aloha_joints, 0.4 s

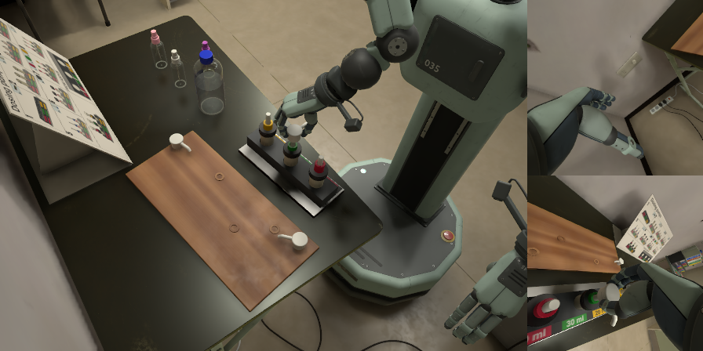R joints 146 1 49 131 67 -13 68, 401 -152 149, -1 -4 -100, 65 -76 2, 23, tips 13 22 104, 20 57 105, 6 57 105, -9 36 47. L joints 151 55 43 119 60 1 -31, 486 282 215, 0 0 -100, -100 0 0, 81, tips 13 10 103, 18 -89 104, 3 -89 105, -11 -90 102. Torso joints 631. Base. Camera 845 209 827, -39 -40 -83, -73 69 1
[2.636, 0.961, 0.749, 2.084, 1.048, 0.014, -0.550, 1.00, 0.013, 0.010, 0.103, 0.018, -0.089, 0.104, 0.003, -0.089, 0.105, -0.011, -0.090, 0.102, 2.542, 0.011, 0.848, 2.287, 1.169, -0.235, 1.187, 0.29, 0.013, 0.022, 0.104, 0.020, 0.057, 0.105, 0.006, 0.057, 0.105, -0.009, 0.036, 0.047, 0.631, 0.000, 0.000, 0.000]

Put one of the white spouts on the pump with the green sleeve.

[2.636, 0.960, 0.749, 2.084, 1.048, 0.014, -0.550, 1.00, 0.013, 0.010, 0.103, 0.018, -0.089, 0.104, 0.003, -0.089, 0.105, -0.011, -0.090, 0.102, 2.542, 0.011, 0.847, 2.287, 1.169, -0.235, 1.187, 0.35, 0.013, 0.018, 0.104, 0.020, 0.061, 0.105, 0.006, 0.061, 0.105, -0.009, 0.035, 0.048, 0.631, 0.000, 0.000, 0.000]
